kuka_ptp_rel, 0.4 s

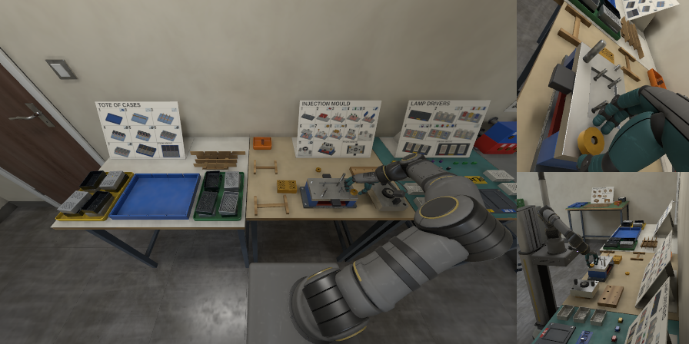R joints 70 44 37 81 12 70 -107, 436 -237 97, 1 0 -100, 46 89 0, 34, tips 12 16 104, 20 62 105, 5 63 105. Torso joints 555. Base. Head 0 48. Camera 18 157 675, 67 0 -74, 0 -100 0

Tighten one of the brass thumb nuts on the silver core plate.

PTP_REL {A1 -13.79, A2 13.08, A3 0.35, A4 -24.26, A5 -17.74, A6 27.87, A7 -27.96}
GRIP(33.6)
SET_middle({middle_x -0.4, middle_y -1.2, middle_z 0.0})
